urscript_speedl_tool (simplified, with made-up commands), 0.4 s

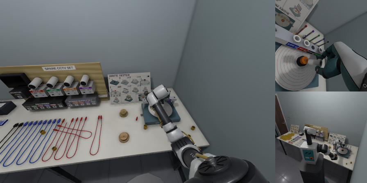R 203 551 574, 27 96 4, 25 -10 96, 11, tips 15 30 124, 15 65 125, 6 45 63, -10 42 56, -22 42 51. Base. Camera 738, 0 62 78, 100 0 0

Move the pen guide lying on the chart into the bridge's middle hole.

speedl(in_tool([0.021, 0.120, -0.064, 0.02, -0.62, -0.35]), a=5)
rq_move(255)
set_thumb([0.000, 0.000, 0.000])
set_index([0.000, 0.000, 0.000])
set_middle([0.000, 0.000, 0.000])
set_ring([0.000, 0.000, 0.000])
set_little([0.000, 0.000, 0.000])
set_base([0.000, 0.000, 0.000])
